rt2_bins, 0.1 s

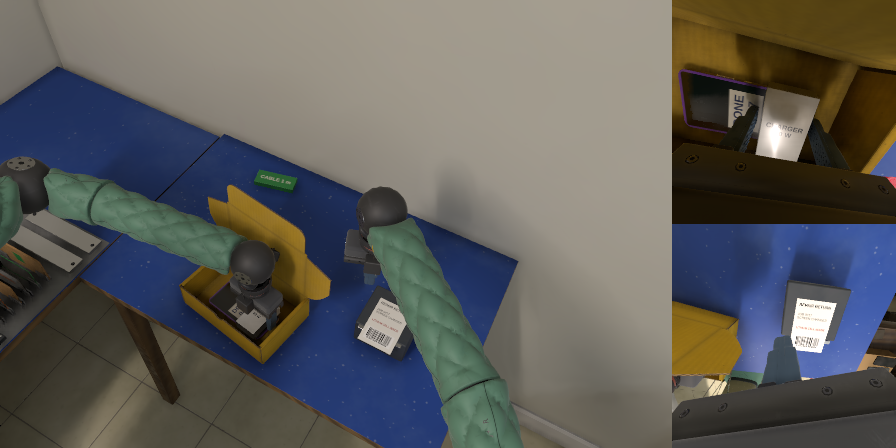R 828 -194 195, 0 0 -100, 45 -89 -1, 0. L 696 -1 28, 0 0 -100, -6 -100 0, 63. Base. Camera 247 -460 1154, 53 33 -78, 57 -82 5

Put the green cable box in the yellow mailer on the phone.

0 128 128 128 128 128 128 255 128 129 146 128 128 128 109 128 128 128
